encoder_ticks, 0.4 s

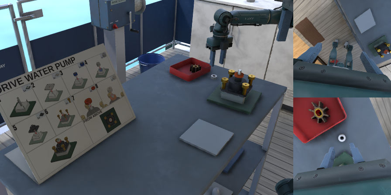R joints 55 76 -53 86 -98 93 76, 429 -511 946, -1 1 -100, -93 -36 1, 43. L joints 120 17 -82 67 -68 115 -123, 472 89 1267, 0 0 -100, 0 -100 0, 110. Torso joints 410. Base. Camera 860 672 1510, -8 -85 -53, -100 9 1
2672,2915,1450,3022,936,3105,2910,43,3416,2245,1111,2809,1275,3362,644,110,410,0,0,2048

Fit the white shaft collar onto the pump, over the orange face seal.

2617,2904,1428,2996,920,3020,2895,43,3416,2245,1111,2809,1275,3362,644,110,410,0,0,2048
